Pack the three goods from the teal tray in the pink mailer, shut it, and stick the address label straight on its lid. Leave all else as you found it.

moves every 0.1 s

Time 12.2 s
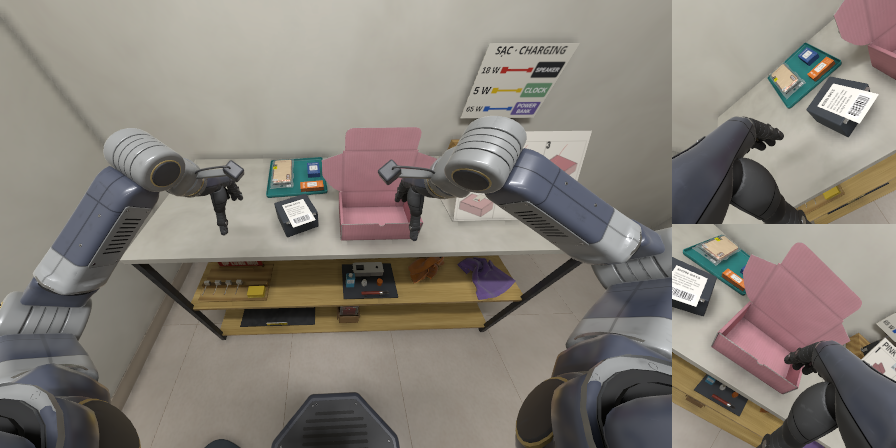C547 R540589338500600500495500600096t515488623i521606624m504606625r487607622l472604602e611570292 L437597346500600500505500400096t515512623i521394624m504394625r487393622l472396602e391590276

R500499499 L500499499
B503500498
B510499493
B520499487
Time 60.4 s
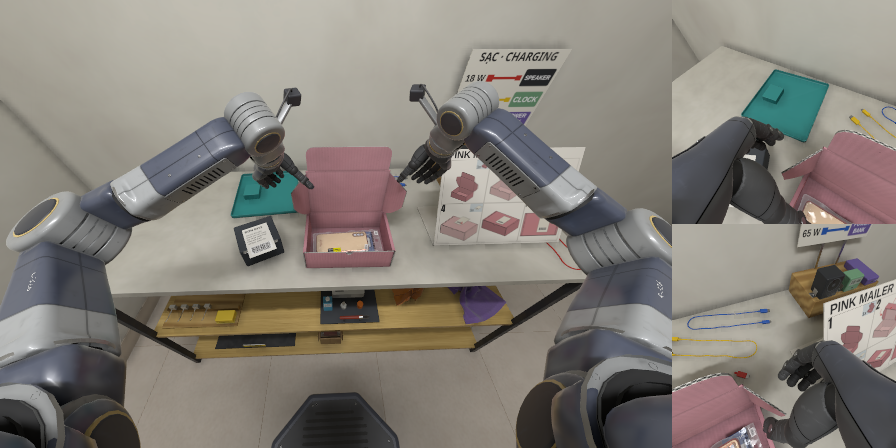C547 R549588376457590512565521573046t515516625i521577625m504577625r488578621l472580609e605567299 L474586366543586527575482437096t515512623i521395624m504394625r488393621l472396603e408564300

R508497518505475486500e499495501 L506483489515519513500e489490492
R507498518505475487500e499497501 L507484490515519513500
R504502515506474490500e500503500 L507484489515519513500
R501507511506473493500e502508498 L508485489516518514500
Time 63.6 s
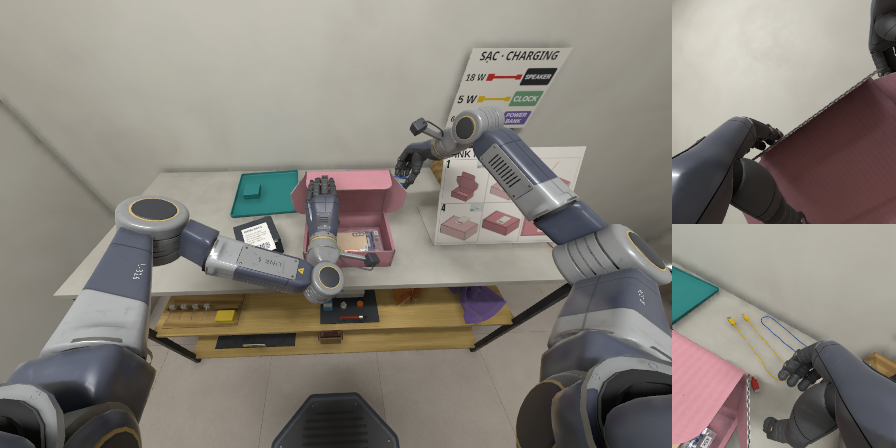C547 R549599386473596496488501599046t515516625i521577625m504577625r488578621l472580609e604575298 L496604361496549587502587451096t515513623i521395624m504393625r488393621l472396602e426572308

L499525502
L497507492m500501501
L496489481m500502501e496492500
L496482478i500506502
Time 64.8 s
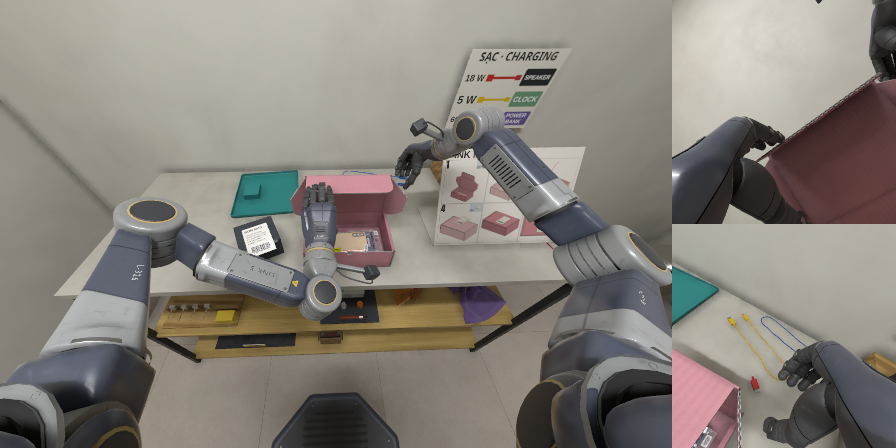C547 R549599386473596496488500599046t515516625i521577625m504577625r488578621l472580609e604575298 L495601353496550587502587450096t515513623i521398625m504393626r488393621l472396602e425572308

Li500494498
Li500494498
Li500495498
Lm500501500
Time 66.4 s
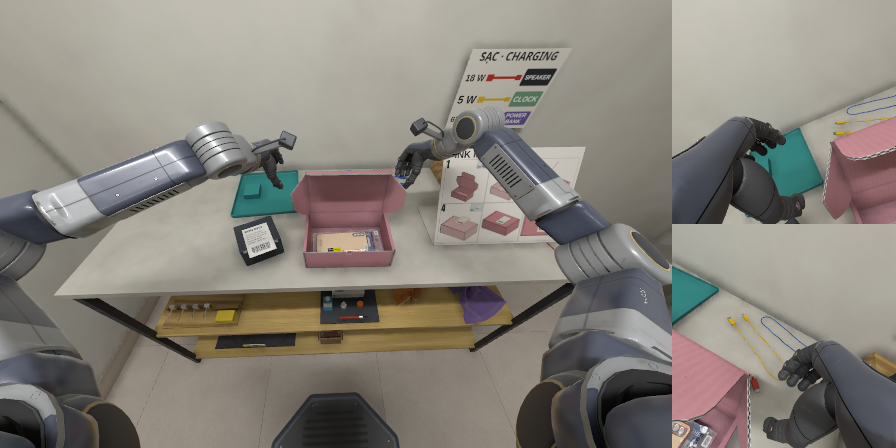C547 R549599386473596496488500599046t515516625i521577625m504577625r488578621l472580609e605574298 L464586373520594526515523404066t515485624i521405626m504401626r488406621l472416609e393555286

L507517536480514494500i500510500m500511500r500513500l500506500
L510530526484513497500i500510500m500511500r500512500l500502500
L509531515489510499500i500510500m500512500r499505500
L506522506494506500500i500510500m500512500r499505500
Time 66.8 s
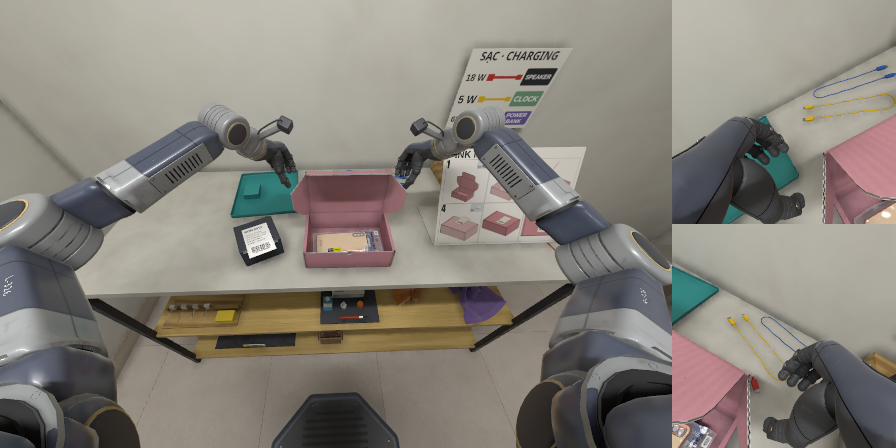C548 R549599386473596496488501599046t515516625i521577625m504577625r488578621l472580609e605574297 L467597382528596501498501400052t515484625i521418626m504416626r488418621l473419609e401561295

L503510500t500493499i500502499m500501499r500501500l500498500
Lt502477495i500509499m500504499r500503500l500500501
L500500498500500500500t500498500i500503500m500502500r500503500l500501500
L499500499t501492498i500509499m500508499
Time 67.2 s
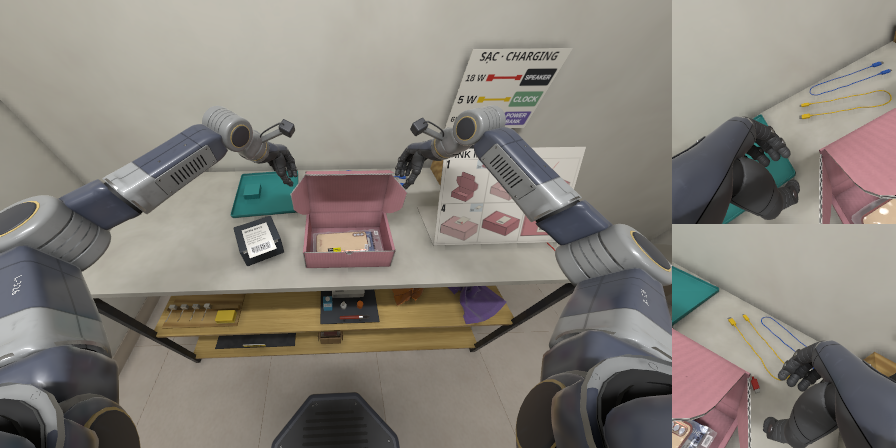C547 R549598386473596496488500599046t515516625i521577625m504577625r488578621l472580609e605574297 L468598383528596500497500400034t516472623i521425625m504421625r487421621l473420609e403563296

Lt499514502i500498500m500502500
R497502497501497502500 L502503497500502499500i500497500e500501500
R492506493502493505500 L507506494501507496500e497509497
R488508490502490507500 L512508491502511494500
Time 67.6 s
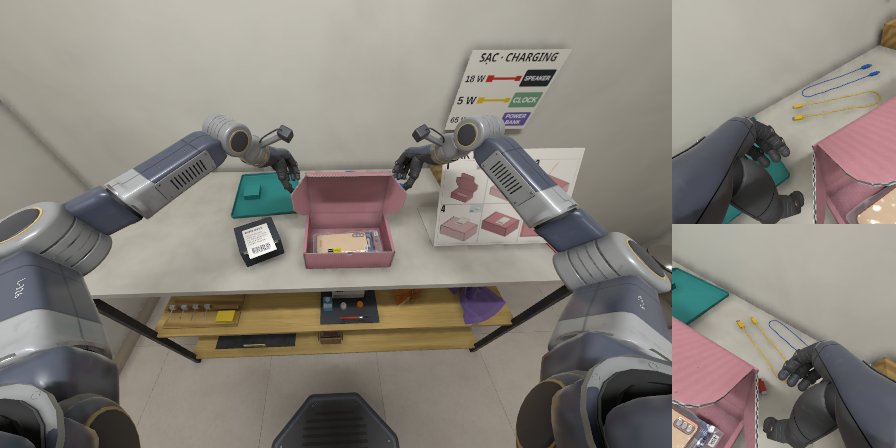C547 R547602384468595496481498598046t515516625i521577625m504577625r488578621l472580609e605578296 L470601381532595498490502401045t515483624i521423625m504422625r487422621l473420609e402565295

R486507489501489507500 L515508490501512493500
R484505489501489508500 L516507490501511492500
R481503489500489508500 L518503489501511491500
R483502487503491506500 L517502487503509493500
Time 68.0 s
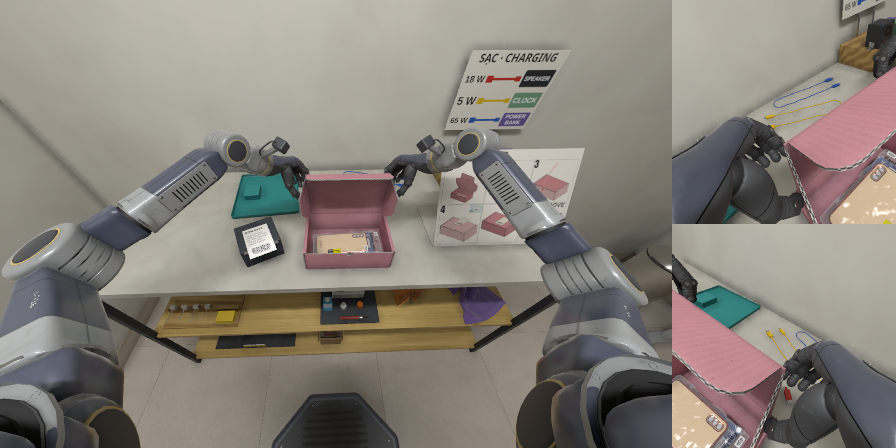C547 R539604379459591491465494594046t514516625i521577625m504577625r488578621l472580609e604585295 L478604377542591494473506404046t514484624i521423625m504422625r487422621l473420609e401574294

R488503483508494504500t502501500 L513503485508506496500
R493504481513497503500 L508504482512503498500e487513486
R497505481515499502500 L504505481515501500500t502500500e484511483
R499506481516500501500t503500500 L502506481516500500500
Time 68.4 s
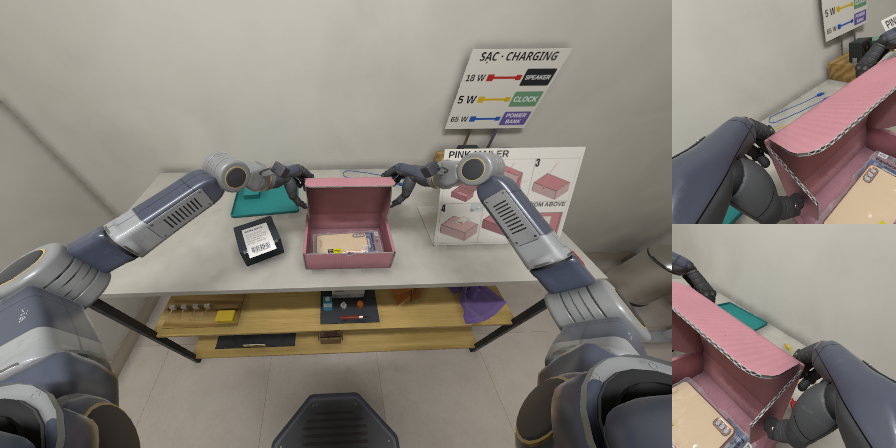C547 R537605373455589507462474589046t514516625i521578625m504577625r488578621l472580609e607595286 L481605371543590510469525408046t514484624i521423625m504422625r487422621l473420609e396579288

R499507483516500500500 L501507482516500500500
R499509484516500500500t503500499 L501509483516500500500t503500501
R499510484515500501500i500499500e496528469 L501510485516500500500
R499510485515500501500i500498500 L501510486515500500500
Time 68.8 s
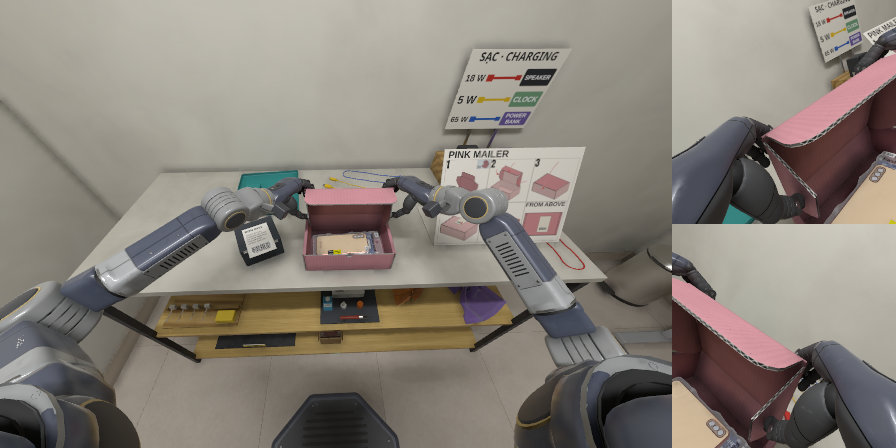C547 R537608367455584529462453580046t515516624i521579625m504577625r488578621l472580609e607608272 L482608365543585532469547417047t515484625i521422625m504422625r487422621l473420609e392590278

R500511487514500500500t502500500 L501511486514500501500
R500511488513500500500 L500511487514500501500i501501500
R501511489513500500500 L500511489514500500500
R501511490513500501500t501501501 L499511490513500500500i501502500
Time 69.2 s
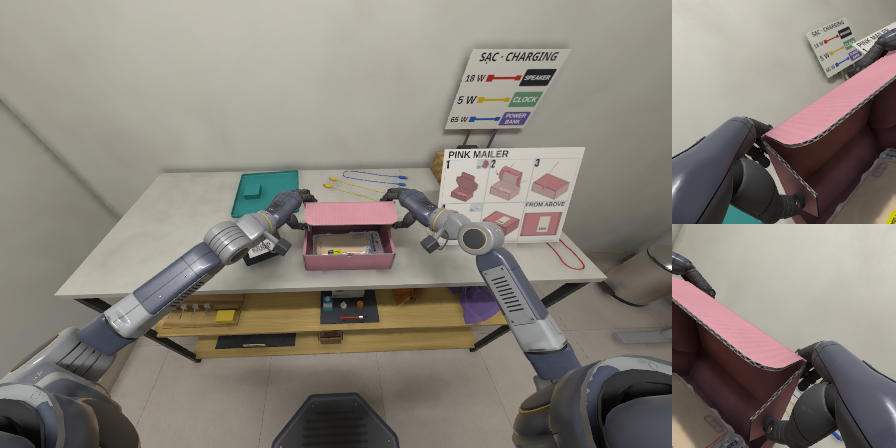C547 R537613363454576546463437568047t516516624i521578625m504577625r488578621l472580609e601620259 L482612360542576549469563429047t515484625i521422625m504422625r487422621l473420609e395606266

R502510491512499501500i501498500 L498511491512500501500i500502500
R503510492511500500500 L498511492511500501500t501499499
R503510493511500500500i500497500 L498510493510500500500i499503500
R502507495508500500500t500501500e487509486 L498507495508500500500
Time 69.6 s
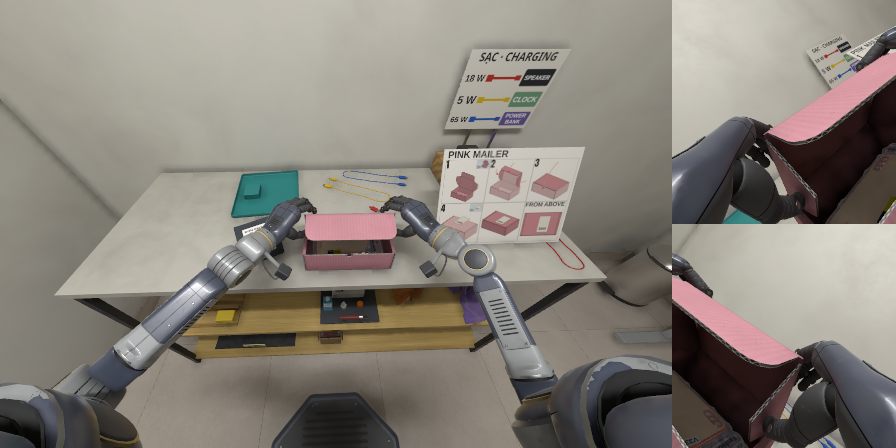C547 R538616360453566558464425556046t516516625i522578626m504577625r488578621l472580609e592628248 L481616358542567561468574441047t516484624i521421626m504422625r487422621l473420609e399617255

R501503497
L499501499
Ri500497499 Lt500499500i500504499
Rt500501500 L500500499
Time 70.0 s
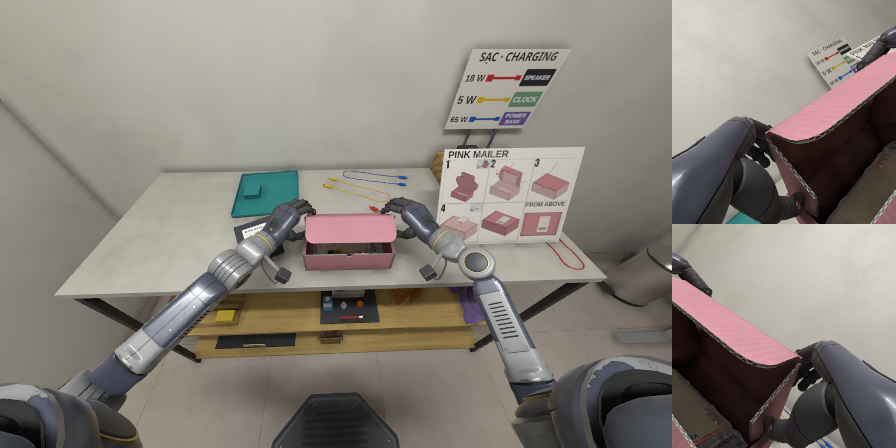C547 R539617360453566559463425555046t515516624i521577625m504577625r488578621l472580609e592629246 L481617358542566562468575442047t516484624i521422625m504422625r487422621l473420609e400618253

Li500504500
Rt500501500 L495495498
L485488496
L483477489498497502500t500499501
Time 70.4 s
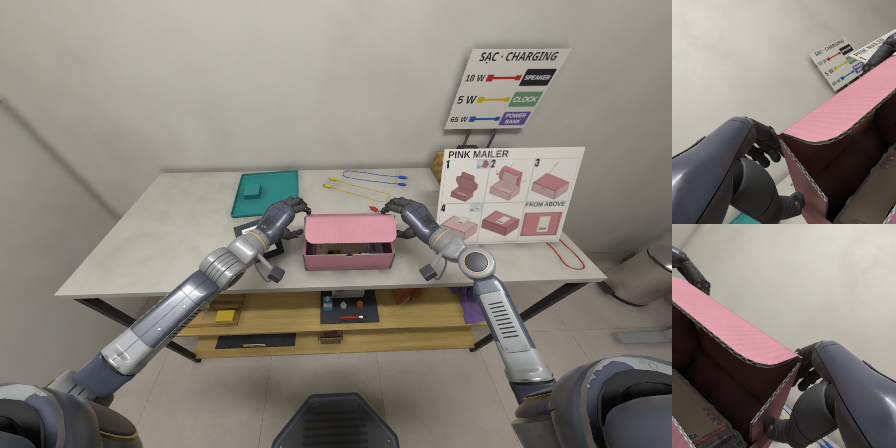C547 R539617360453566559463425555046t515516624i521577625m504577625r488578621l472580609e592628246 L476614356541567562468574441044t515483624i521426626m504422625r487422621l473420609e397615252

Ri499497500 L488466478496494504500i500499500
L495460471494492505500i500497500e497496502
L497458470493491506500
L508466475493490506500e503489536
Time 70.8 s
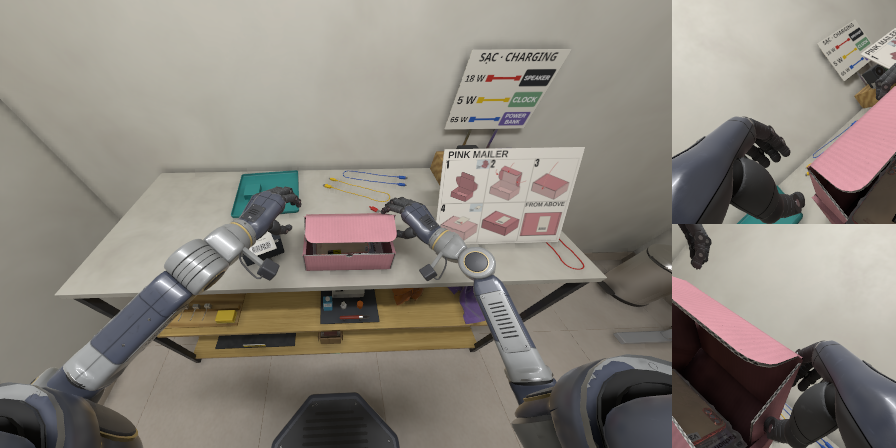C547 R539617360453566559463425555046t515516624i520577625m504577625r488578621l472580609e592628246 L474597345527575560471566431046t515483625i521423626m504422625r487422621l473420609e395612254

Ri500497500 L525481485493489505500e519492558
L537491493493488504500e537492571
L544497497493488503500e550489572
L548501500493488502500e558486564
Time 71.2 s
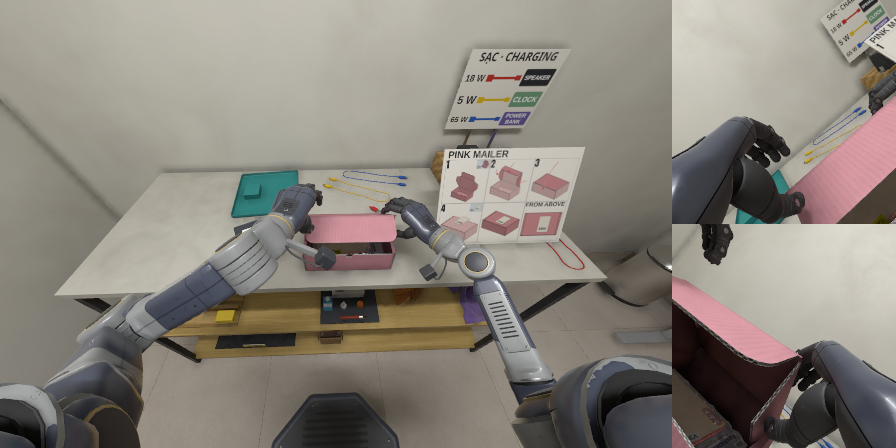C547 R539617360453566559463425555046t514516624i521577625m504577625r488578621l472580609e592628246 L491593342514583555481556420046t515483625i521423626m504422625r487422621l473420609e408608282

L551504500494491502500e561484552
Ri501497500 L552505500495493502500e559485539
Rt502501500 L549506502495494501500e556487527
R500500501 L545508503496495501500e549490518
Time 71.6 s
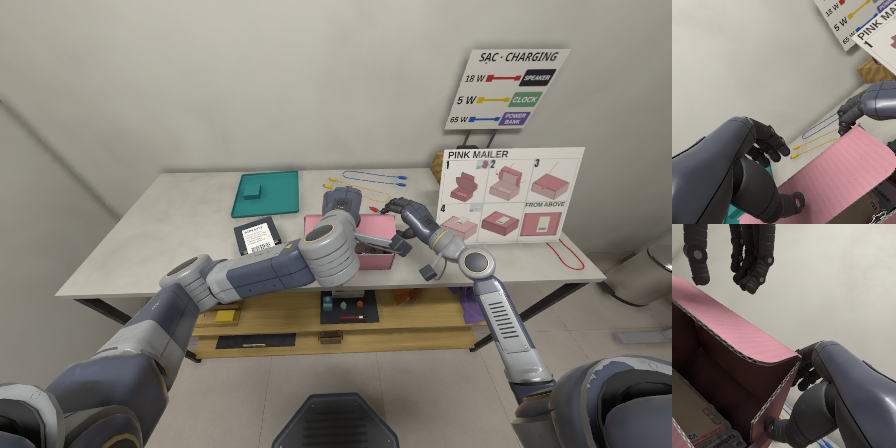C547 R539617360453566559464425555046t515516624i522577626m504577625r488578621l472580609e591628246 L512596343506587549490549413046t515483625i521423626m504422625r487422621l473420609e434602300

R507497509499499499500 L530513503496498501500e531497507
R513496520497497496500 L513516504496499500500e510503500
R510506533492492490500t499500500 L502511503498500500500
R504517542487488485500i499502500 Lt500501499
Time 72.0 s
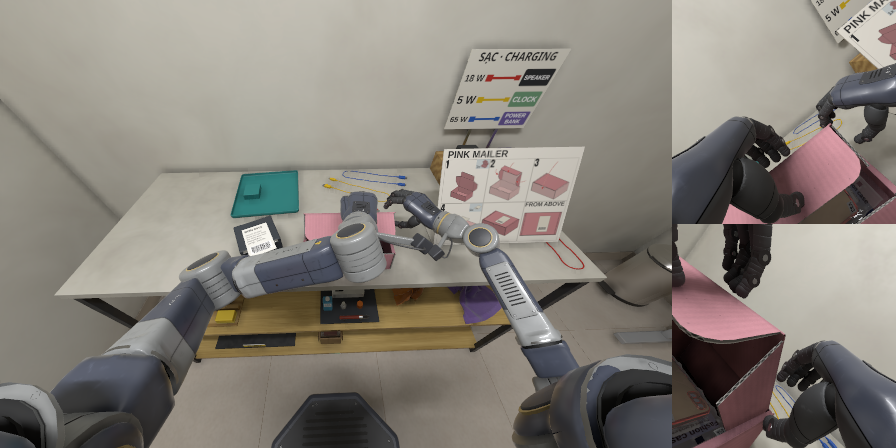C547 R543619371456576548451435558044t516517624i522574625m504577625r488578621l472580609e600620258 L518601345504589545491545411045t515483625i521423626m504422625r487422621l473420609e442601303

R502521544485487483500
R501522539485487483500e504453565 L499500499
R498524523487489485500
R496526506490491487500 L499501499499500500500
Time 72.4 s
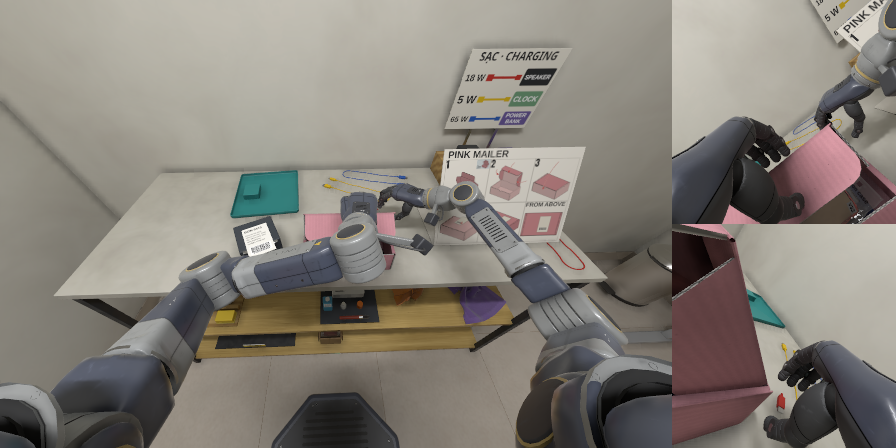C547 R543631384470593522427463557045t515517624i521577625m504577625r488578621l472580609e603602285 L518602345504589545491545411046t515484624i521423626m504422625r487422621l473420609e442601302

R492520493494495491500 L499507502496500500500
R489511487 L499513507494500500500
R493504490500500499500 L499516511493500501500
R498501496 L499516515493500501500
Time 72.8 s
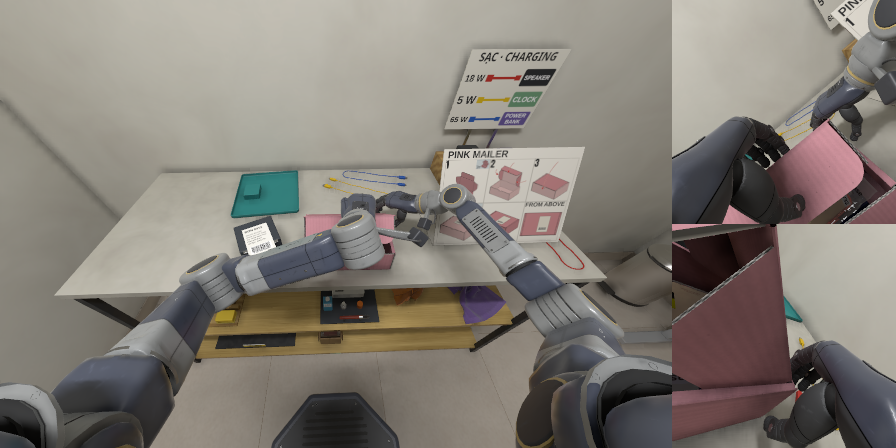C547 R540636380475595519423469556045t515517624i521577625m504577625r488578621l472580609e602601287 L518607349504593536490536407050t515486624i521421626m504422625r487422621l473420609e442602302

R499500499 L499514517493500501500r500502500l500503500
L498512517493500501500t500493500i500503500m500501500r500505500l500505500
L498512510499500500500t500490499i500504499
L498513501506500499500
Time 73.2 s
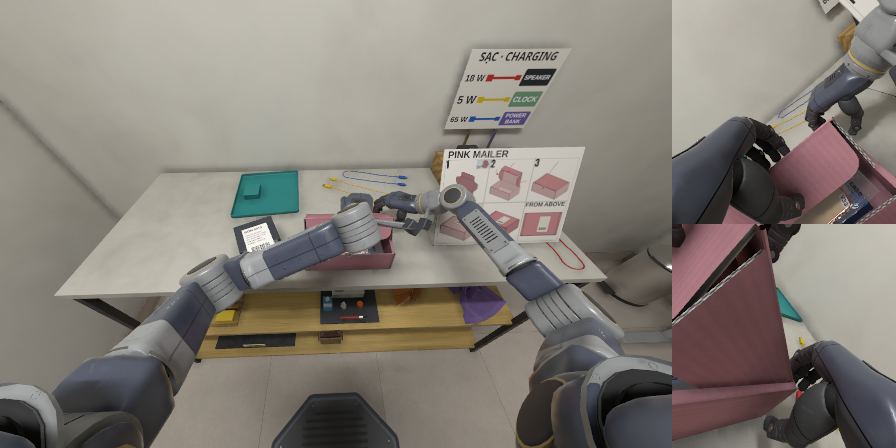C547 R540636380475595518423469556045t515517624i520577625m504577625r488578621l472580609e602601287 L518612354503595532490532406046t515484624i521423625m504423625r487427621l473425609e442602301

Ri501500500 L498515494511500499500e489513490
L498516491513500499500t501494500i500502500
L498515490514500498500m500501500
L499514490514500498500
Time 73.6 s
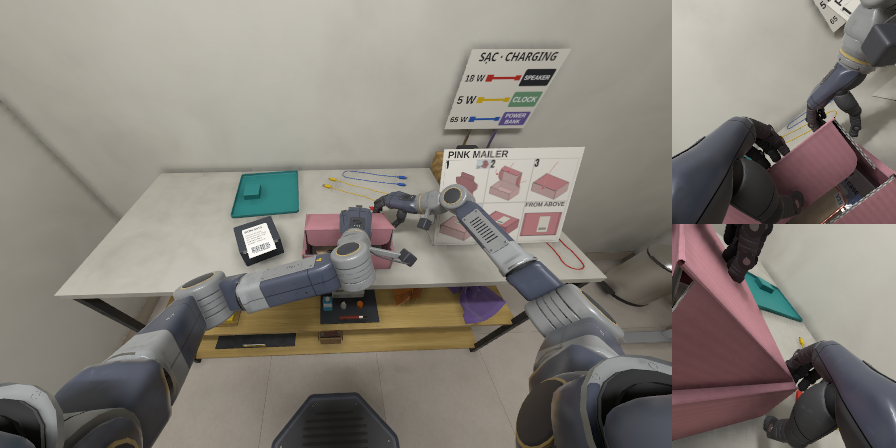C547 R540636380475595518424469556046t515517624i521578626m504577625r488578621l472580609e602601287 L518618351505587549491550414045t515482624i521422625m504423625r487426622l473425609e438609296

L499512490512500499500t500497500i500502500
L499509491510500499500t500499500i500502500m499500500
L499505493506500499500i500501500
Lt500499500
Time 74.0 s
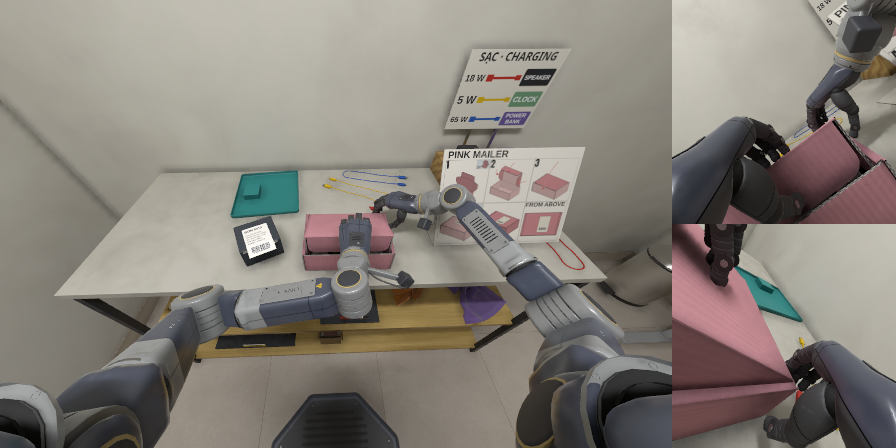C547 R540636380475595518423469556045t515517624i521578626m504577625r488578621l472580609e602601286 L518621348506580559492560420048t515484624i521421625m504422625r487426622l473425609e435614291

Ri500499500 Lt500499500r500501500
Lt500498500i500503500m501501500
Lt500496500i500504500
Lt500494500i500505500m501502500
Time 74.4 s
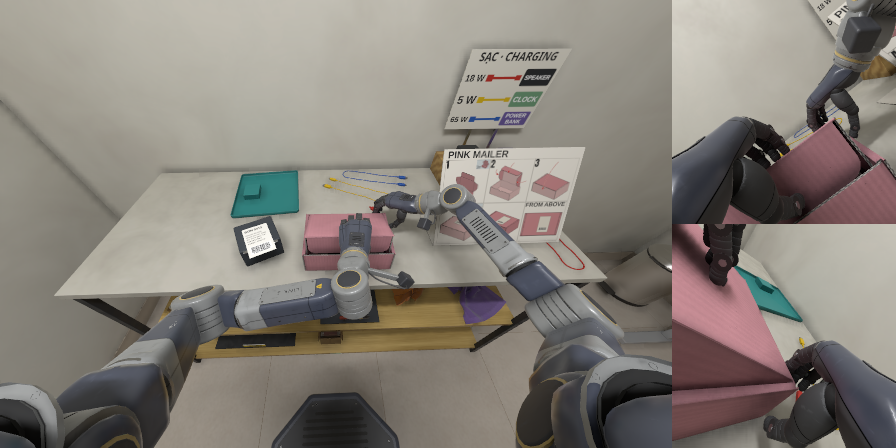C547 R540636380475595518423469556045t515517624i521577626m504577625r488578621l472580609e602601287 L518621348506580559492560420048t515484624i521421625m504422625r487425622l473425609e435614291

R502494500 L499501497498500500500
R508483504 L500502492493500500500t500494499
R514471504502502501500e509486502 L500504488489500501500t500496499i499503499e505498504
R517462499504508502500 L500505487487500502500t500497499e505497505
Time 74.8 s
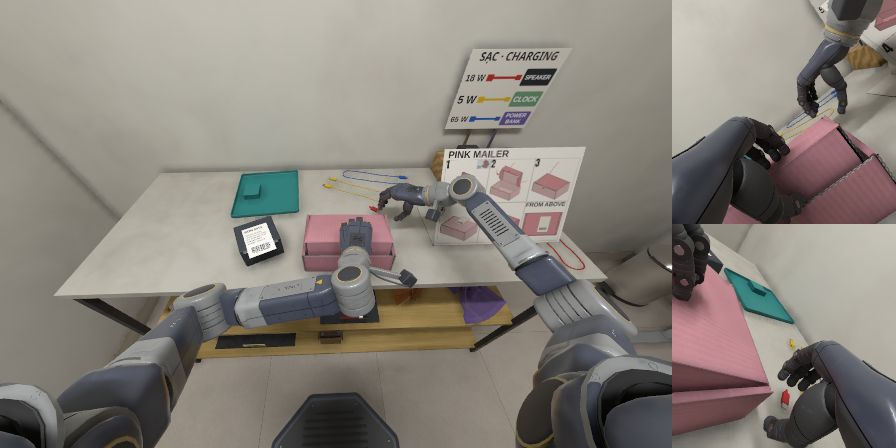C547 R545627382474594521425467558045t515517624i521577626m504577625r488578621l472580609e605598287 L518623344505587549491549413047t515483624i521422625m504421626r487426622l473425609e437613292

R517463492506512503500 L499506490487500502500i500502500e506498503
R511473488507512503500 L500510492487500501500t499499500e505499502
R505485489505509502500 L500513495487500501500t500500501m500502499
R501494494502504501500 L499515498488500501500t500502501r500496500l500495500
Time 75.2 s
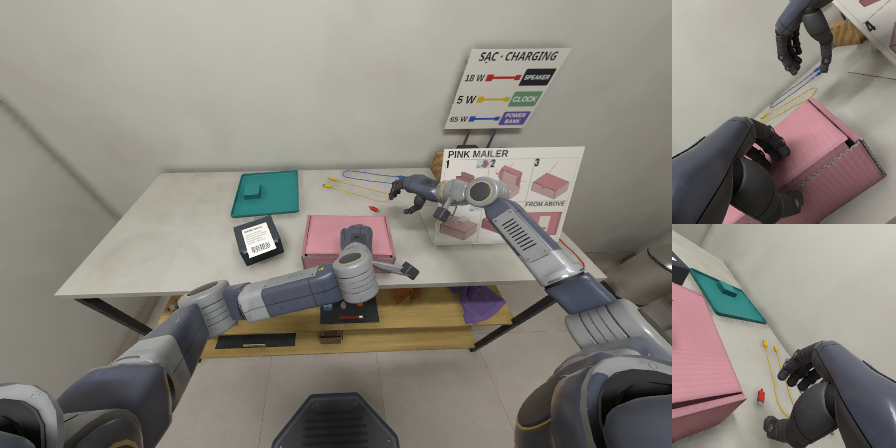C547 R550616379475591532437459566045t515517624i521577626m504577625r488578621l472580609e612597278 L518627341503595531490531405045t515482624i521423625m504421625r487426622l473425609e439613293

L498508500491500501500m499503500
L499493500495500501500i500499500
L499482499498500501500i499500500
L499478499499500500500i500499500
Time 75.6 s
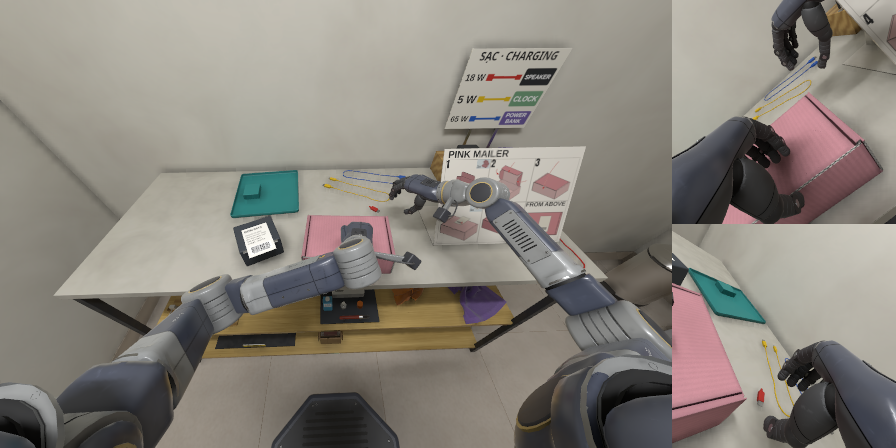C547 R550617378475591532437459566045t515517624i521577626m504577625r488578621l472580609e612597277 L518624341502597524490524403045t515483625i521423626m504424625r487423622l473420609e441611295

L499481499m500499500
hold
L499497499i500501500
hold
hold
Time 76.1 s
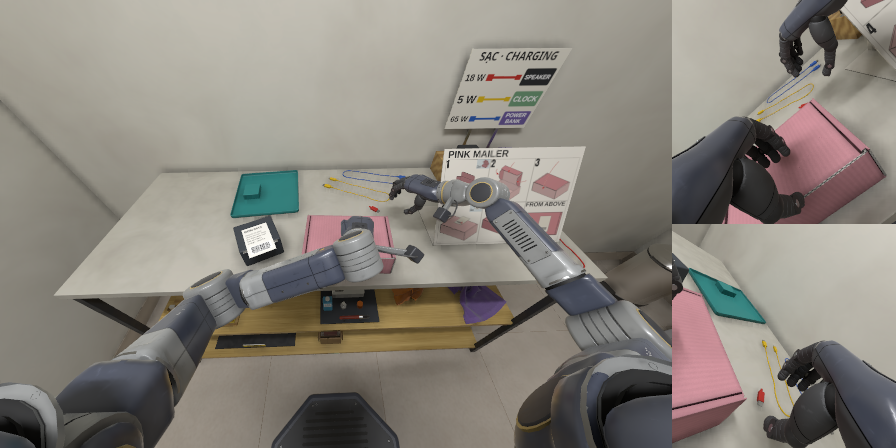C547 R550617378475591532437459566045t515517624i521577626m504577625r488578621l472580609e612597277 L518621341502597524490524403046t515483625i521423626m504423625r487423622l473420609e442609297

L486499497505498500500t500494500i500507500m500508500r500508500l500508500e489502496
L472498495510496501500i500511500m500511500r500510500l500511500e477507490
R498499499 L460497493514494501500i500506500m500505500r500505500l500505500e469512483
L453498492517492502500t500495500i500505500m501505500r500504500l500505500e464514477
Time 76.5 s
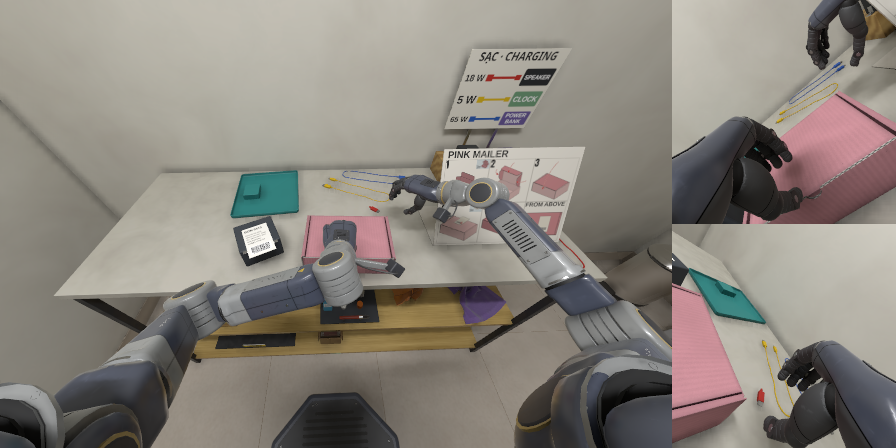C547 R550617378475591532437459566045t515517624i521577626m504577625r488578621l472580609e612597277 L505620339499592540496540408032t515478625i521432626m504431626r487430622l473428609e433612292

L450499491519491502500t500495500l500502500e462512473
L450500491519490503500t500494498i500504499m500503499e461509471
L450503491518489503500t500497500i500501500m500501500e464505472
L450507491518487503500t500499500e466500475
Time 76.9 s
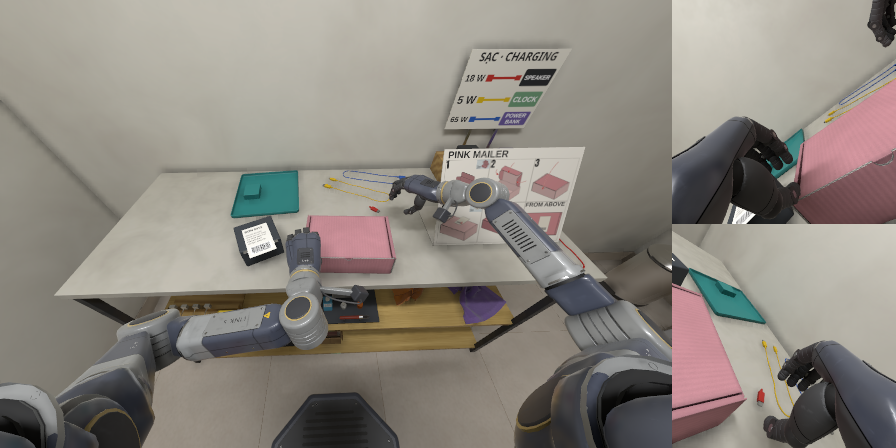C547 R550617379475591532437459566045t515517624i521577626m504577625r488578621l472580609e612597278 L482620336487577563508564424024t515472624i521434625m504433625r487433622l473431609e416616279

L451511492518485503500e472499476
L451513492518483503500e480506468
L453515492517483503500e487513461
L458516493516484502500e492513464
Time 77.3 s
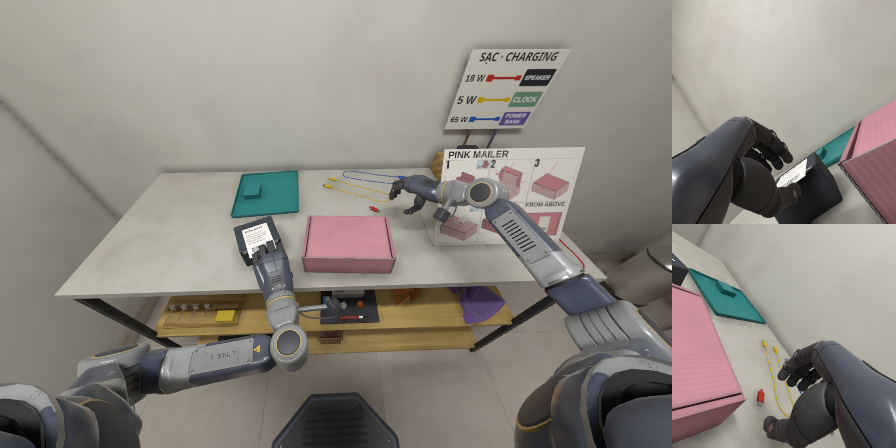C547 R550617379475591532437459566045t515517624i521577626m504577625r488578621l472580609e612597278 L461625333467557575521582447024t515473625i521434626m504433626r487433622l473431609e407619265

L470517495511489502500e498510473
L484516497506494502500e501506485
L494510498
hold
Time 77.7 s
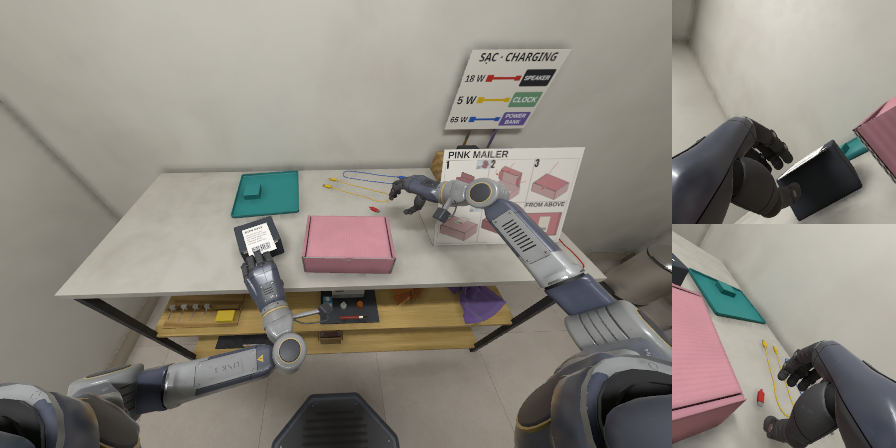C547 R550617379475591532437459566045t515517624i521577626m504577625r488578621l472580609e612597278 L454631332460549577523587456024t515473625i521434626m504433626r487433622l473431609e406622257

hold
hold
Rt500505500i500495500m500495500r500496500l500494500 L495500508t500495500i500506500m500506500r500505500l500505500
L491500516
Rt500505500i500495500m500495500r500496500l500494500 L490500518t500495500i500506500m500506500r500506500l500505500
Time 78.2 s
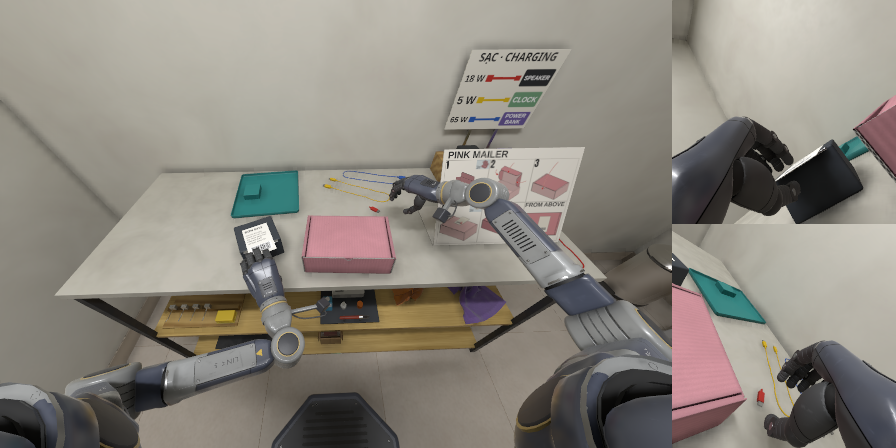C547 R550617379475591532437459566038t515520625i521573626m504574625r488575621l472576609e612597278 L452631336460550577523587456017t515469625i521438626m504437626r487436622l473434609e406621258

Rt500504500i500494500m500495500r500496500l500494500 L491500517499500499500t500495500i500506500m500506500r500506500l500505500
Rt500504500i500494500m500495500r500496500l500494500 L493500513t500495500i500506500m500506500r500506500l500505500
Rt500504500i500494500m500495500r500496500l500495500 L495499507t500495500i500507500m500506500r500506500l500505500
Rt500505500i500494500m500495500r500496500l500495500 L497499502t500495500i500507500m500506500r500506500l500505500
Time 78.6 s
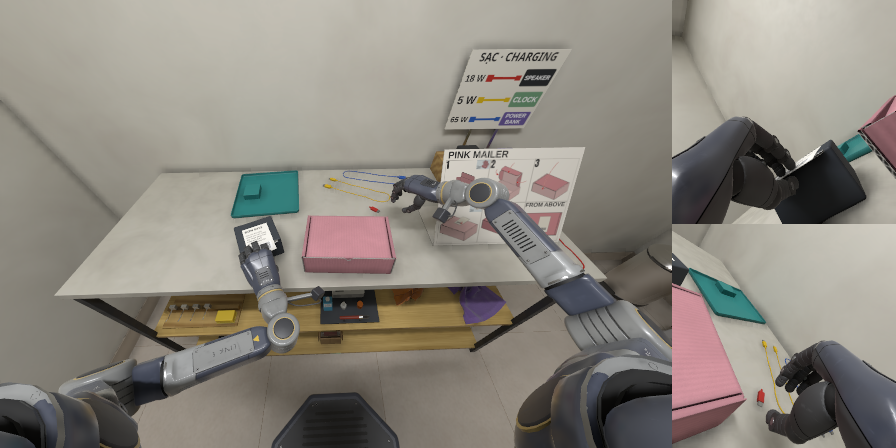C547 R550617379475591532437459566028t515525625i521567626m504568625r488571621l472569609e612597278 L449631342460551576524586455005t515464625i521444626m504444626r487443622l473440609e405620258

Rt500505500i500494500m500495500r500496500l500495500 L499500500t500495500i500502500m500501500r500506500l500505500
Rt500505500i500494500m500495500r500496500l500495500 Lt500494500m500500499l500505500
R497499498500499500500t500505500i500494500m500495500r500496500l500495500 L500499499t500495498i500505498m500503498r500507500l500508500
R489496493497495498500t500505500i500494500m500495500r500496500l500495500 L501493496t501490496i499510497m500506498r501502499
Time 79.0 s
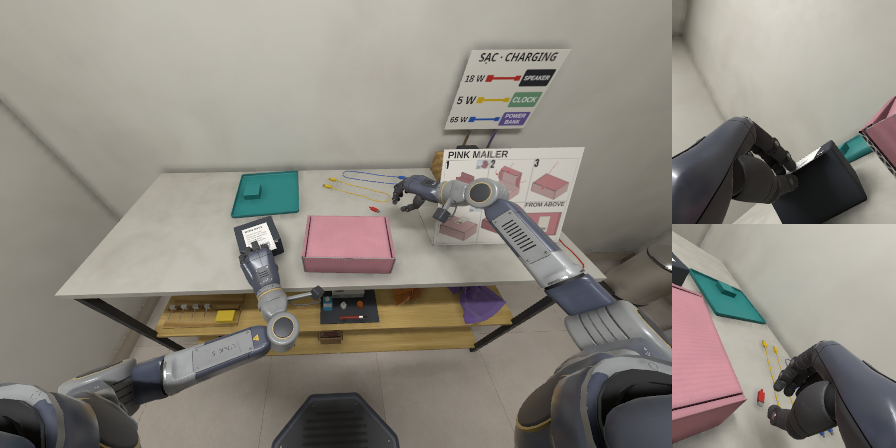C547 R549617379475591532436459565015t515530625i521560626m504562625r488566621l472563609e612597278 L449631342460551576524586455002t515462626i521445626m504445626r487448623l472446609e405620259

R479493486494491495500t500505500i500494500m500495500r500496500l500495500 L503484492t501486494i499513496m500507498r501504498
R468493481492486492500t500505500i500494500m500495500r500496500l501495500 L506474486t501485494m500505498r501505498
R464496478490483491500t500505500i500494500m500495500r500496500l501495500 L508465481r500502499
R470500483491486492500t500505500m500495500r500496500l500495500 L509459481r500501500
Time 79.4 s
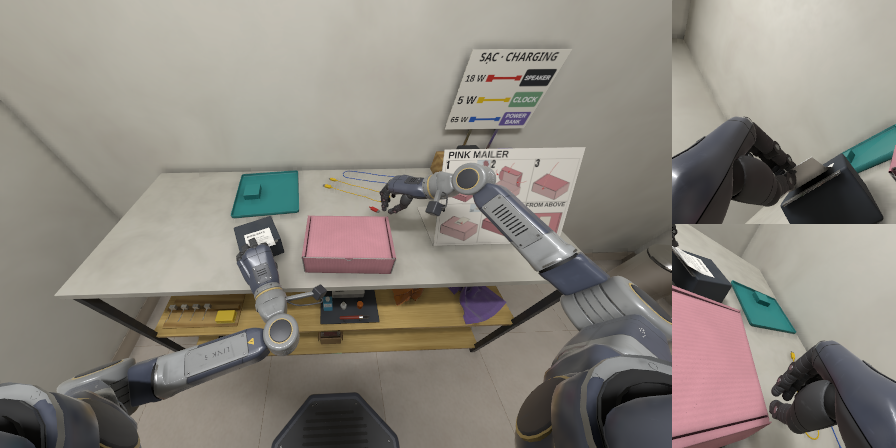C547 R537615370480597516421475555003t516536625i521553626m504556626r488561621l473557609e610590287 L452620337460551576524586455000t515459624i522449626m504448625r487453621l473451609e405620259

R478503490494490494500t499505500m500495500r500496500l500496500 L513458484r500501500e516514495
R489502495497495497500t499505500r500496500 L527470494500505501500r500501500e525519497
R497500497499498500500t500504499i500497499m500498499r500492500 L540485505501510502500
Rt501508497i499495498m500498499 L547494510501512503500
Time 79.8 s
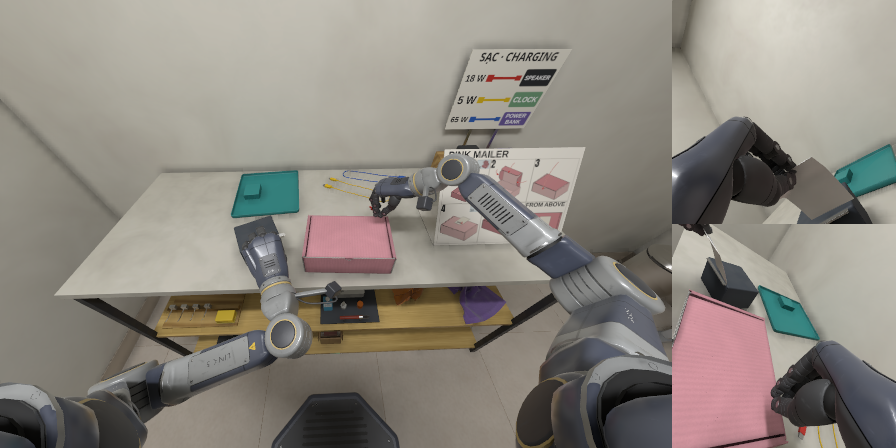C547 R532616367484598509414482548000t515540625i521551626m504551626r488555621l472553609e607587291 L464607335465550579519586453000t515459624i522449626m504448625r487453621l473451609e414626260

R500499499500500500500t501511496i499494498m500497499 L549499512500512503500
Rt501506498i499497499m500499500 L549501513500512502500
Rt501504499i500497499 L549500513501512502500e522500522
Rt501502500 L549500512500513503500e520495526
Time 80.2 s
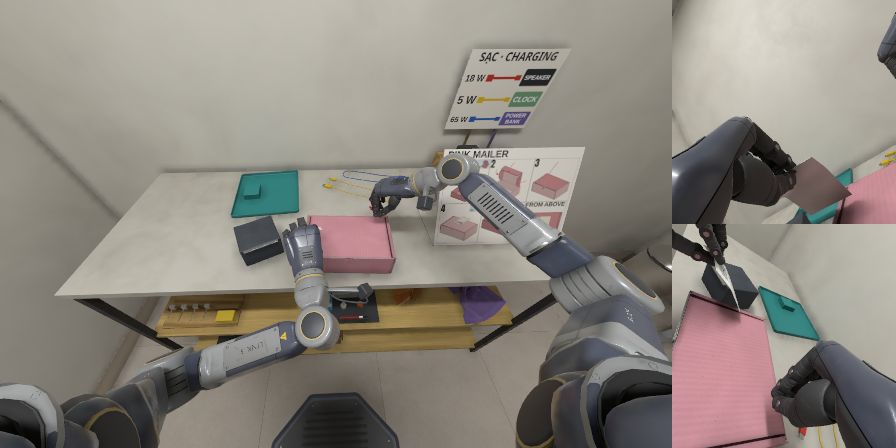C547 R531616367484598509414482548000t514541624i521551626m504550625r488551621l473553609e607587291 L486607341478549584507587451000t515459624i522449626m504448625r487453621l473451609e425628267

Rt501503499 L549500512500512503500e520493526
L548501512500511502500e521491526
Rt501503499i500500499 L545500511499511502500e520490525
L535500508499509502500e516491519
